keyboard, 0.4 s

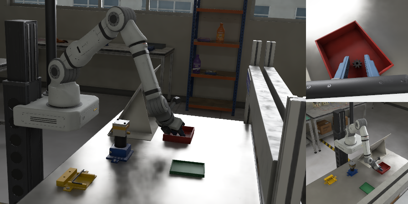R 141 529 1493, 47 70 53, 76 -1 -65, 34. Base. Camera 1349, 1 25 97, 100 -5 0

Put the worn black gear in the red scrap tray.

> r32
